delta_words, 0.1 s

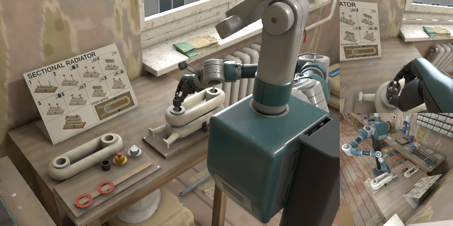R 21 770 1151, -47 88 -5, -12 0 99, 16, tips 15 25 124, 16 68 125, 6 45 63, -10 42 56, -22 42 51. Base. Camera 941, -1 59 81, 100 1 0

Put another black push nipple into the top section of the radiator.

R down 13 near 1 tipaway 0 close 15t501514497i502486497m500500500r500499501l500500500 B500500500
